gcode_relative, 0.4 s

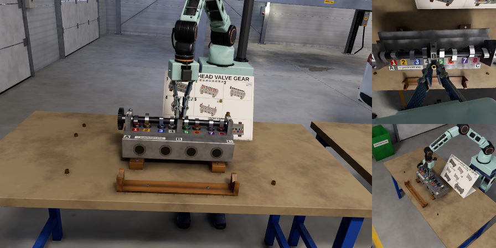R 585 -228 1004, 0 0 -100, -22 98 0, 12. Base. Camera 1587 -289 1387, -92 8 -39, 5 100 7

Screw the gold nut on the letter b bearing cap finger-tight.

G91 G1 X0.2 Y-0.2 Z-0.3 A0.3 B0.1 C-50.1 S7.5
